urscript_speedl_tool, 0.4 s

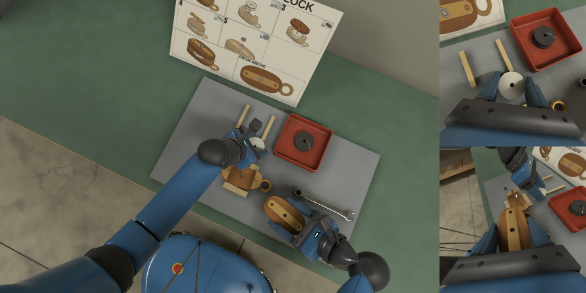R 160 831 48, -61 59 52, 65 0 76, 62. L 110 912 243, 52 79 32, 52 0 -86, 53. Base. Camera 950, 1 97 25, 100 -1 0

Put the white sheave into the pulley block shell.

speedl(in_tool([0.000, 0.000, 0.000, 0.00, 0.00, 0.00]), a=5) # right
rq_move(115) # right
speedl(in_tool([0.069, 0.018, -0.128, -0.12, -0.03, 0.18]), a=5) # left
rq_move(139) # left
set_base([0.000, 0.000, 0.000])
